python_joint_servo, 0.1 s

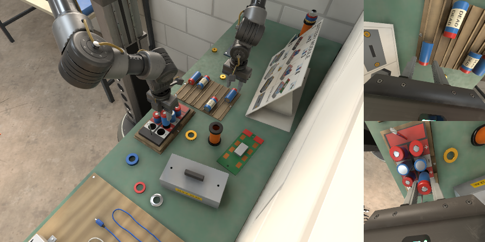R joints 76 23 -122 105 -56 -22 68, 403 -187 911, 0 0 -100, 98 18 0, 31. L joints 70 15 -115 78 -57 -13 74, 484 146 874, 0 0 -100, -99 -16 0, 41. Torso joints 944. Base. Camera 894 -529 1708, -43 38 -82, 70 71 -4
right.servo_j([1.319, 0.403, -2.135, 1.827, -0.971, -0.383, 1.194])
right.gripper.move(0.031)
left.servo_j([1.216, 0.257, -2.001, 1.369, -0.996, -0.233, 1.284])
left.gripper.move(0.041)
torso.move(0.944)
base.move(0.000, 0.000, 0.000)

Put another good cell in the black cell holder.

right.servo_j([1.304, 0.400, -2.136, 1.811, -0.959, -0.389, 1.179])
right.gripper.move(0.000)
left.servo_j([1.216, 0.257, -2.001, 1.370, -0.995, -0.234, 1.284])
